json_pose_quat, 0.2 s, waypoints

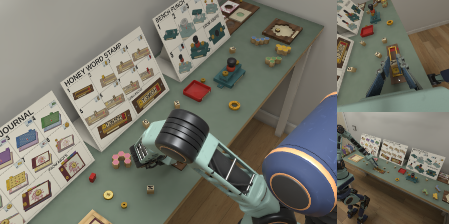R 412 -182 74, -1 -79 -62, -100 2 -1, 23. Base. Camera -57 591 1175, 40 -57 -72, -82 -58 1
{"arm": {"position": [0.412, -0.182, 0.074], "rotation": [0.310, 0.629, -0.642, 0.309], "gripper": 0.023}, "base": [0.000, 0.000, 0.000]}

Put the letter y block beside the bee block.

{"arm": {"position": [0.411, -0.180, 0.068], "gripper": 0.013}}
